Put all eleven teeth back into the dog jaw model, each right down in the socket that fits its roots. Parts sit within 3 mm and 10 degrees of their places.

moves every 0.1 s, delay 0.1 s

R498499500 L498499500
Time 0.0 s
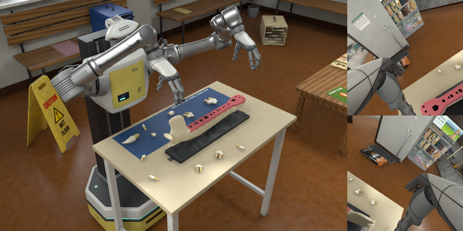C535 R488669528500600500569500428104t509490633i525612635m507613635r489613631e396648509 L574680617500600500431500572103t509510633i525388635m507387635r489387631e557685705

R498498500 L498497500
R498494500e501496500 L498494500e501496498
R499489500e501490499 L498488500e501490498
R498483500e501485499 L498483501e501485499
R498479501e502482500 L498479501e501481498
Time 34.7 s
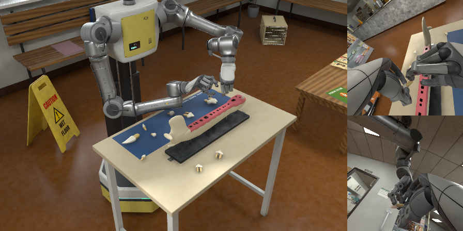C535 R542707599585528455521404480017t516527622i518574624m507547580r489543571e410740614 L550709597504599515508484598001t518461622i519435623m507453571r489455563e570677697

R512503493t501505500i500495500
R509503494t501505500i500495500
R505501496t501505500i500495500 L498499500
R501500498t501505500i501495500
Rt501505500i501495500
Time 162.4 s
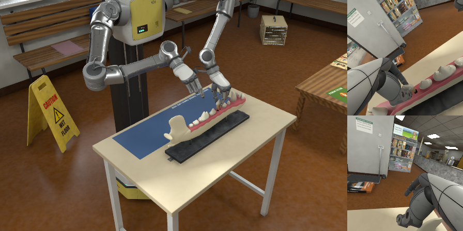C535 R518691566546588491528476407035t513515634i516586636m507547580r489544571e404673575 L546723597500600500428500570005t516466634i517438636m507451568r489454561e556613676

hold
hold
L501500500
hold
L501500501
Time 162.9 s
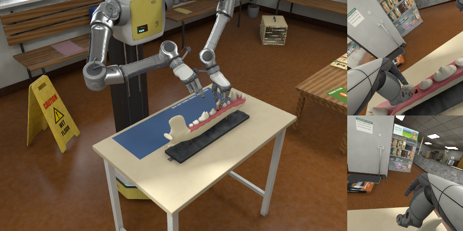C535 R518691566546588491528476407035t513515634i516586636m507547580r489544571e404673575 L546723597500600500428500570005t516466634i517438636m507451568r489454561e557613676

hold
hold
hold
L500500502500500499500
L499502502499499498500
L499503503498498498500
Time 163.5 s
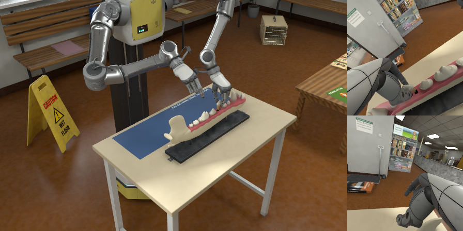C535 R518691566546588491528476407035t513515634i516586636m507547580r489544571e404673575 L547724597501600500428501570005t516466634i517438636m507451568r489454561e557614676

L499505503e503513500
L500508502500499499500e505517502
L501510502500500499500e504519501
L500512502
L500511501
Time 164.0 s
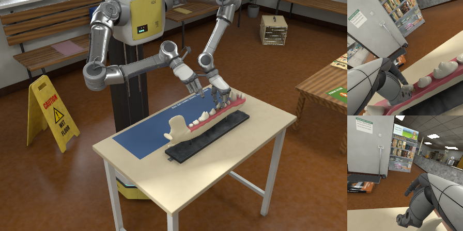C535 R518691566546588491528476407035t513515634i516586636m507547580r489544571e404673575 L547728597503600499427503568005t516466634i517438636m507451568r489454561e558620676

L499508501
L500503501
L500501502
hold
hold
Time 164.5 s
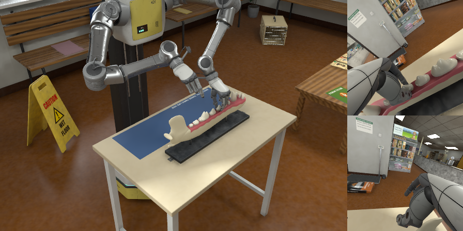C535 R518691566546588491528476407035t513515634i516586636m507547580r489544571e404673575 L547731597503600498427504568005t516466634i517438636m507451568r489454561e558623676

L500500502t501491497i501509497
Lt500497499i500503499
L500499502t500501500i500499500
L500498502
Lt500501500i500499500
L500497501t500501500
Lt500503500i500497500
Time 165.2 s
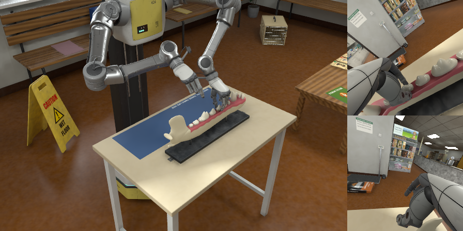C535 R518691566546588491528476407035t513515634i516586636m507547580r489544571e404673575 L547731597503600498427503568008t516468634i517436636m507451568r489454561e558623676

L500497502t499506500i499492500m500501503r500501503
L500492502t499509500i499489500m500501504r500502506
L498484504t498510500i499488500m500501508r500503507
L489473513500502500500t499510500i500489500m500500505r500501506e502476506
L479466523500504500500t498510500i500489500m500499504r500500504e503469509
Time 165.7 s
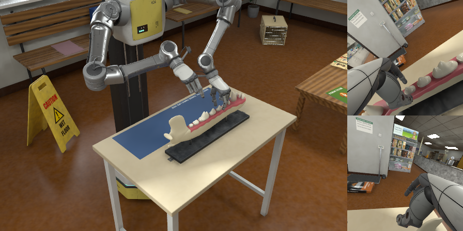C535 R518691566546588491528476407035t513515634i516586636m507547580r489544571e404673575 L546727597503600498427503568022t514477634i516424636m507452573r489456566e559620677

L471468533500504500500t499506500m500500502r500500503e504471511
L467475537501504501500t500502500m500501504e503477510
L472482531501503501500t500499500e500484506
L480487522e499488503
L489493512501501500500
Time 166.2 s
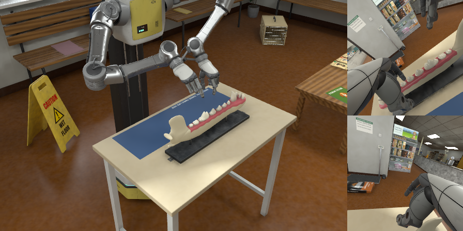C535 R518691566546588491528476407035t513515634i516586636m507547580r489544571e404673575 L532713612503600497432504573035t513485634i516414636m507453580r489457571e560606682

L496498505
hold
hold
hold
hold
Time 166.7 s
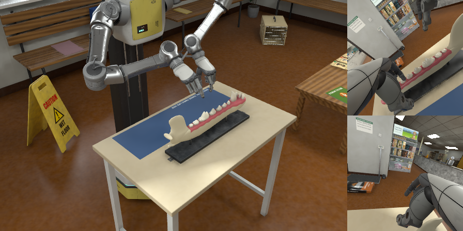C535 R518691566546588491528476407035t513515634i516586636m507547580r489544571e404673575 L529711615503600498432503574035t513484634i516414636m507453580r489457571e560605683

L499499502
hold
hold
hold
hold
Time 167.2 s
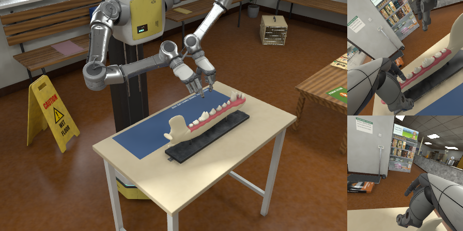C535 R518691566546588491528476407035t513515634i516586636m507547580r489544571e404673575 L529711615503600498432503574035t513484634i516414636m507453580r489457571e560605683

hold
hold
hold
hold
hold
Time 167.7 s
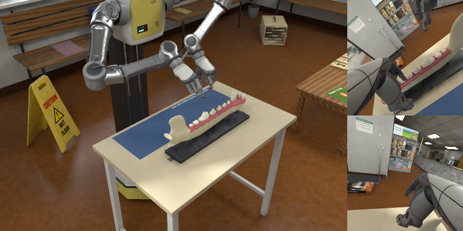C535 R518691566546588491528476407035t513515634i516586636m507547580r489544571e404673575 L529711615503600498432503574035t513484634i516414636m507453580r489457571e560605683

done
